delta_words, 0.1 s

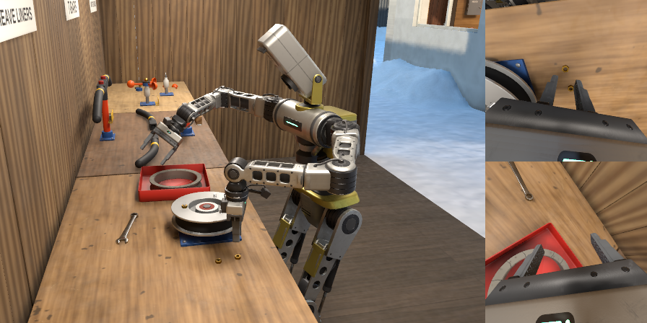R -350 583 1724, -60 71 -37, -80 -54 27, 90. L -14 670 1233, 1 100 1, -11 1 -99, 32. Base. Camera 753, 0 33 94, 100 0 0

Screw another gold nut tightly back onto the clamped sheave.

R right 0 L down 28 tipaway 0 B500500500
